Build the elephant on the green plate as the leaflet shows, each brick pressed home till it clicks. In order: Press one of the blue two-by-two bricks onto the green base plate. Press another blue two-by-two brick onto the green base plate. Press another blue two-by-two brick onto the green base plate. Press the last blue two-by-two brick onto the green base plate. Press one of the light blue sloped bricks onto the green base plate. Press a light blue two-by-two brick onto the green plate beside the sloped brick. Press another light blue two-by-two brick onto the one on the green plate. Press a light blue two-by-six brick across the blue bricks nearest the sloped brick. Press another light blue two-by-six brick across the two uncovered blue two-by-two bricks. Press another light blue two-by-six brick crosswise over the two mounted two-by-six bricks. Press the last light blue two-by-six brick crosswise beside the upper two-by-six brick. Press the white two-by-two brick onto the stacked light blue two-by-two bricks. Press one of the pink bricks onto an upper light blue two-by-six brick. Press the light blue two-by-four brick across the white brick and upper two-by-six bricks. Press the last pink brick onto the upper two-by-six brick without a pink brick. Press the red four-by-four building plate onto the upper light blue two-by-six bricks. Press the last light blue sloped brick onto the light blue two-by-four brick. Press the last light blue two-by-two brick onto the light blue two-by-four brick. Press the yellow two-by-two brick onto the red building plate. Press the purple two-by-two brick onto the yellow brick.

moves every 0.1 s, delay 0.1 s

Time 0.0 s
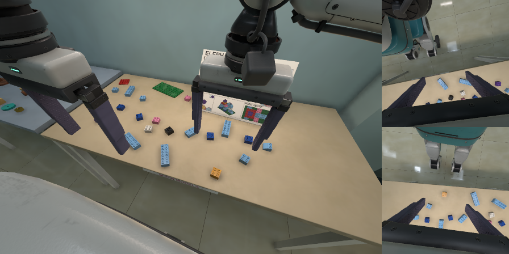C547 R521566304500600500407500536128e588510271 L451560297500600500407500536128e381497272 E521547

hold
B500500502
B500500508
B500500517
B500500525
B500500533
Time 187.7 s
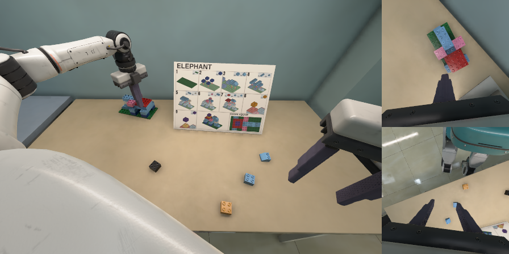C547 R562571277500600500413500549070e619517230 L441604381502600499565500576000e400536319 E530547

L506505461496531497540
L505507463496530498524
L505507467497526499500
L505505471498521499500
L504503477499515500500
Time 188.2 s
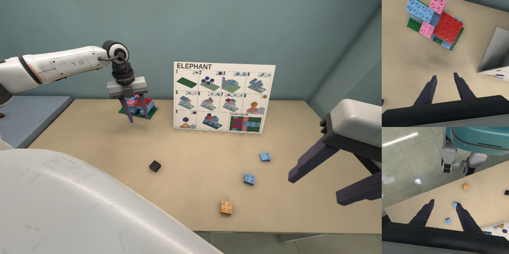C547 R562571277500600500413500549070e619517230 L444607360502600493596500527053e391537311 E530547

L503502483499509500500
L501501491499504500500
hold
hold
hold
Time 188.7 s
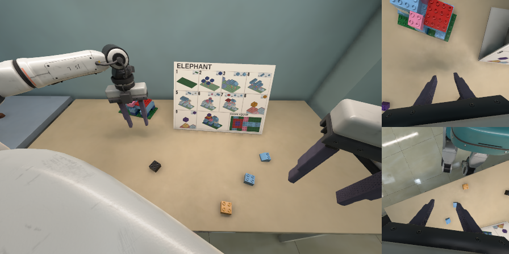C547 R562571277500600500413500549070e619517230 L445607355502600492598500519053e389537309 E530547

hold
B499500494
B496500483
L501500500 B493500470
L502500500 B491500458
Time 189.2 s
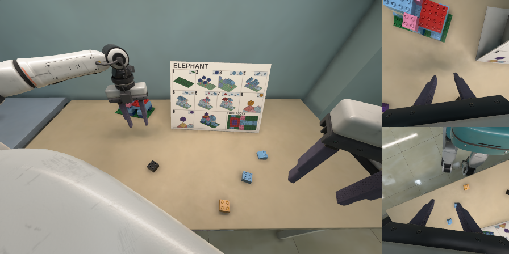C547 R562571277500600500413500549070e619517232 L445607355502600491598500519053e388537308 E530547

R501500499 L501500500500501500500 B489501448
L501500500 B487501439
B486501432
B485501428
B484501425
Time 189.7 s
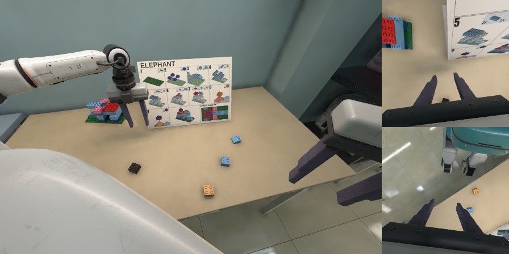C547 R562571277500600500413500549070e619517234 L446607355502600491598500518053e388537308 E530547

L500500500 B484501424
B484501425
B485501429
B486501434
B488501442
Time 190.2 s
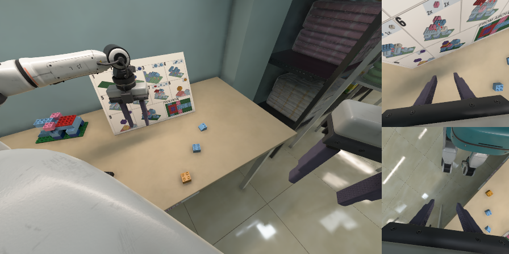C547 R562571277500600500413500549070e619517233 L446607355501600491598500518053e388537308 E530547

B490501451
L499500500 B492500461
B494500472
L499500500 B497500485
R499500501 L498501500
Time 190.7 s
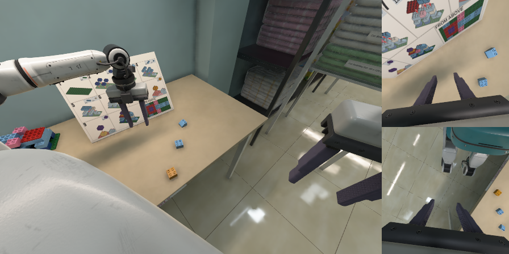C547 R562571277500600500413499549070e619517231 L446607355501600491598500518053e389537309 E530547

hold
L500500500
hold
hold
hold
L507501503500504500500
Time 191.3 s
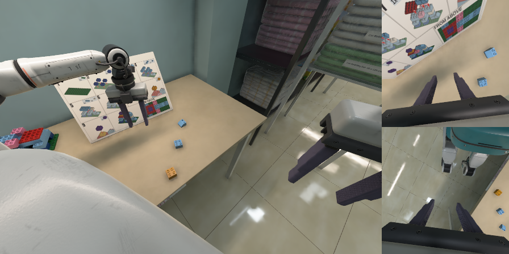C547 R562571277500600500413500549070e619517230 L445607355502600491598500518053e389537309 E530547

L515501506500509500500
L524501510499515500500
L531502514498521500500
L536502517498527500500
L538502518498530501500
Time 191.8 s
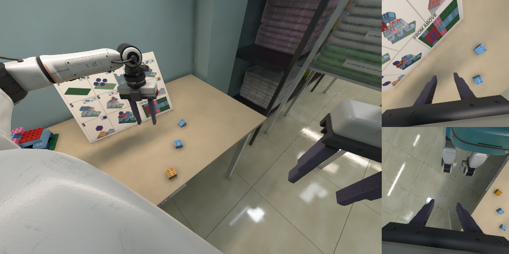C547 R562571277500600500413500549070e619517230 L457608360499599489600500491053e403538321 E530547

L540502518498531501500
L540502518497531501500
L539502518498530501500
L538503517499528501500
L535503515500524501500
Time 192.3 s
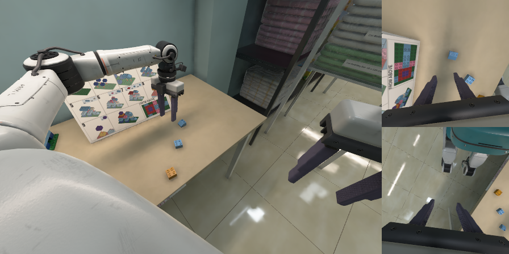C547 R562571277500600500413500549070e619517230 L478609370490599487579500438053e429539332 E530547

L529504512500519501500
L518506508500512500500
L508509504
L502507502501501499500
hold
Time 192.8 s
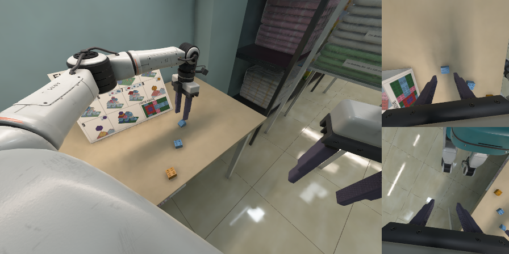C547 R562571277500600500413500549070e619517230 L489612375486598489561500421053e441541334 E530547

hold
hold
L501510500500501500492
L502521501
L501524501500501500500
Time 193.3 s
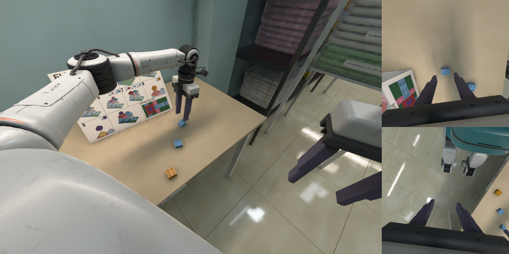C547 R562571277500600500413500549070e619517230 L489614375487599490561500421053e441541334 E530547

L500520501
L500513500
L501508499
L500504500
L500501500500500500460
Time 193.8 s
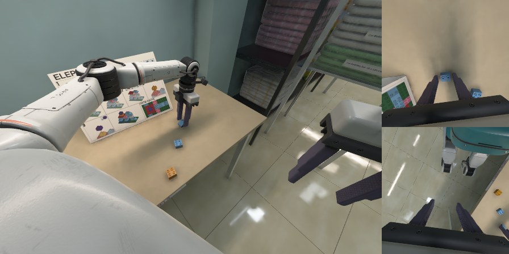C547 R562571277500600500413500549070e619517230 L490623375486599490560500420045e443545334 E530547

L500500500500500500460
L500500500500500500490
L500500500500500500490
L500500500500500500490
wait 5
L500492500
L499485500
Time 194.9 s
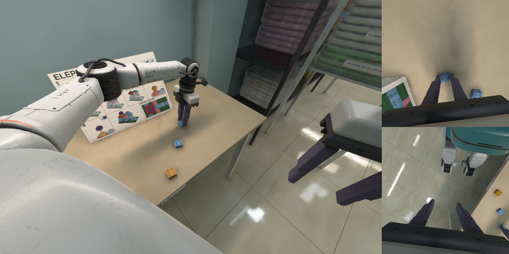C547 R562571277500600500413500549070e619517230 L490623375486599490560500420030e442545334 E530547

L494484498
L486487495e482490499
L474489492
L463490489
L455490486
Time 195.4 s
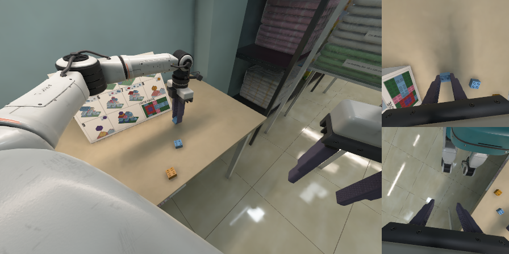C547 R562571277500600500413500549070e619517230 L481616372486599490560500420030e434541333 E530547

L451490484
L450490483
L450490483499500501500
L450491483
L450491483499501501500
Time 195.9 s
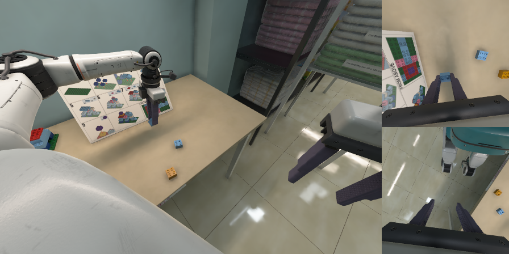C547 R562571277500600500413500549070e619517230 L455611364486599490560500420030e408539324 E530547

L450491483
L450491484
L450491484499501500500
L450491484499502500500
L450491484
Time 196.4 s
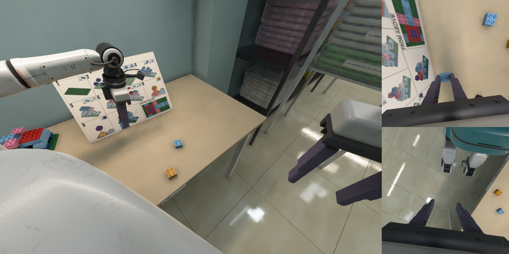C547 R562571277500600500413500549070e619517230 L427606354486599490558500419030e388537307 E530547

L449492484500502501500
L449492485
L449492486499502501500e482501467
L449493487499502501500e485503468
L449493487500502501500e487503469
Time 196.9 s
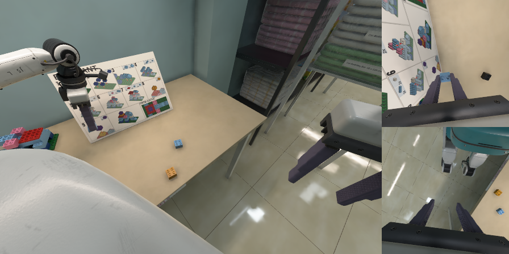C547 R562571277500600500413500549070e619516230 L399601346485598490555500417030e375536288 E530547

L448493488500503500500e490501471
L448493488500503500500e494502473
L448494489500503501500
L448495490500503501500
L448495491500503500500
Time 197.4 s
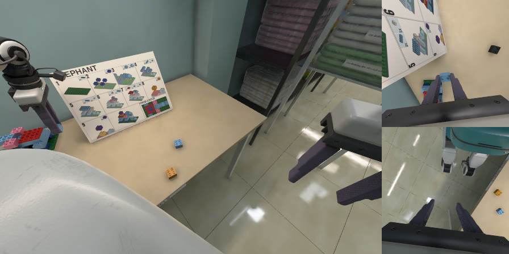C547 R562571277500600500413500549070e619517230 L371597339485598491551500414030e370537272 E530547

L447495492500503500500e498500489
L447495492500503501500e498500493
L448495493500504501500e501501497
L447496494500504501500
L448497494500504501500
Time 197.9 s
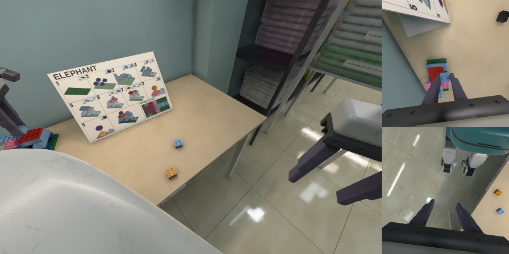C547 R562571277500600500413500549070e619517230 L342595334486599492545499411030e370537267 E530547

L451498496501503501500
L456498497501503501500
L464500498
L473503499500502501500
L486508500
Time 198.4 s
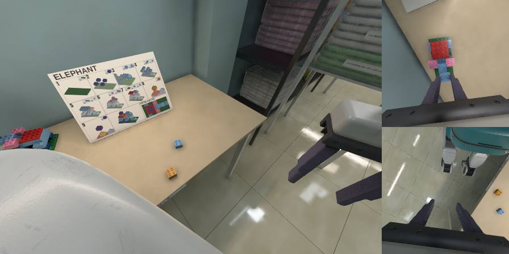C547 R562571277500600500413500549070e619517230 L318595331485599493541500409030e371535275 E530547

L496511501
L500508501500500501500
hold
hold
hold
L501504502
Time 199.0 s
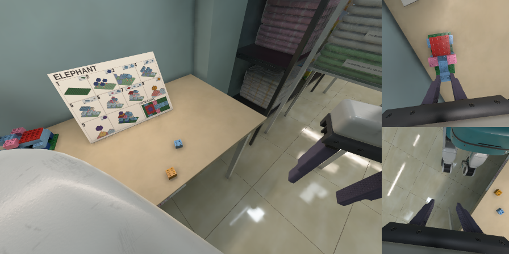C547 R562571277500600500413500549070e619517230 L316598332484598493540500408030e371536275 E530547

L501507503
L501508502
L500507501
L500505500
L499503500
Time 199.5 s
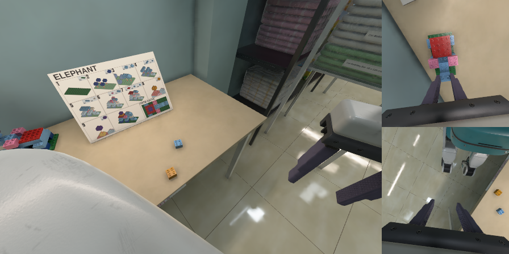C547 R562571277500600500413500549070e619517230 L317601332484598493540500409030e371536276 E530547

hold
L499502500
L499503500
L499503500
Re500500500 L499506500e500505500
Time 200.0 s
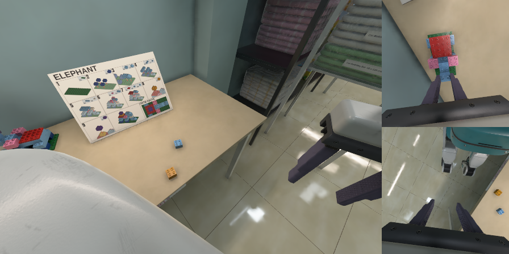C547 R562571277500600500413500549070e619517230 L316602332484599493540500408030e371536276 E530547

L500509500
L500511500
L499511500
L499512500
hold
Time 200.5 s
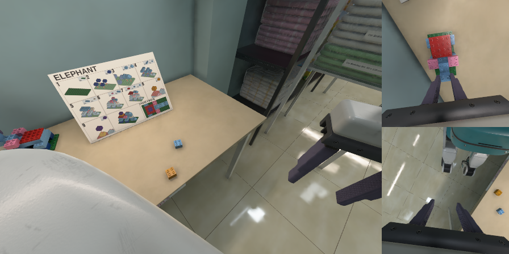C547 R562571277499600500413499549070e618517230 L316603333483598493540501408030e371537277 E530547

hold
L500506500
L500501500500500500511
L500500500
hold
hold
